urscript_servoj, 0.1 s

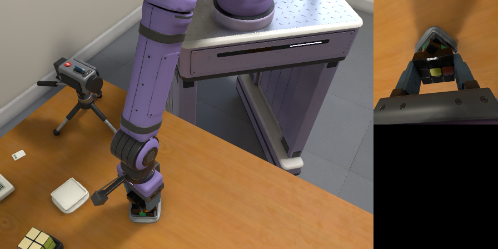R joints 33 57 -7 99 14 25 4, 722 -453 822, 0 0 -100, -80 -61 0, 56. Camera 1165 -444 1584, -63 14 -76, 20 98 1
servoj([0.5703, 0.9956, -0.1229, 1.7247, 0.2387, 0.4360, 0.0650])
rq_move(102)

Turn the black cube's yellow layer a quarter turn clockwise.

servoj([0.5182, 1.0054, -0.1938, 1.7230, 0.3763, 0.4523, 0.3037])
rq_move(114)
